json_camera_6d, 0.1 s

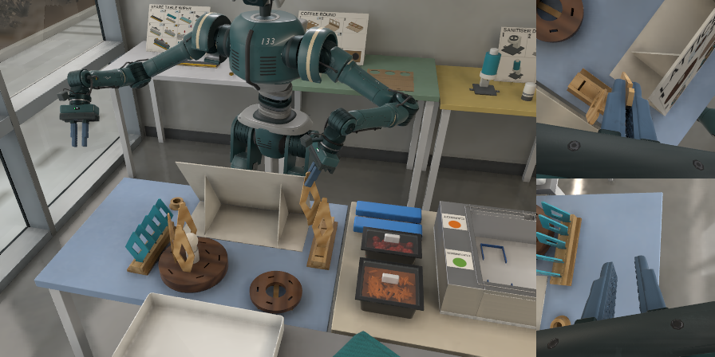R -602 -114 1519, 3 99 -10, -100 3 0, 21. L 119 9 1402, -41 79 46, -20 -57 80, 4. Base. Camera 1055, -2 -83 -56
{"right": {"position": [-0.602, -0.114, 1.519], "rotation": [-0.002, -0.100, -0.995, -1.000, 0.031, -0.002], "gripper": 0.021}, "left": {"position": [0.119, 0.009, 1.402], "rotation": [-0.893, -0.233, -0.385, -0.196, -0.568, 0.800], "gripper": 0.004}, "base": [0.000, 0.000, 0.000]}

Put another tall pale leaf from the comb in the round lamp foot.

{"right": {"position": [-0.602, -0.113, 1.519], "rotation": [-0.002, -0.100, -0.995, -0.999, 0.032, -0.001], "gripper": 0.021}, "left": {"position": [0.075, 0.014, 1.389], "rotation": [-0.855, -0.158, -0.494, -0.347, -0.535, 0.771], "gripper": 0.000}, "base": [0.000, 0.000, 0.000]}
